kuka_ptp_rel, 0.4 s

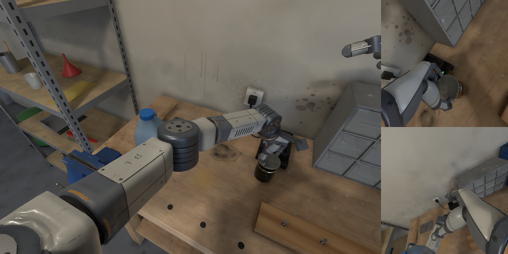R joints 97 44 -48 116 -110 89 -59, 463 -59 521, 36 78 -50, 86 -49 -14, 96, tips 15 -12 123, 21 106 124, 4 106 125, -13 107 122, -28 104 102. L joints 75 2 -84 37 74 -51 10, 605 -17 97, -12 1 -99, -88 46 11, 41, tips 15 -8 119, 15 -84 118, 6 -44 68, -10 -42 60, -21 -40 55. Torso joints 692. Camera 114 39 611, 66 35 -67, 47 -89 0

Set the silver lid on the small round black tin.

L: PTP_REL {A1 -0.04, A2 -0.17, A3 -0.72, A4 0.47, A5 -1.42, A6 -0.09, A7 3.14}
L: GRIP(25.5)
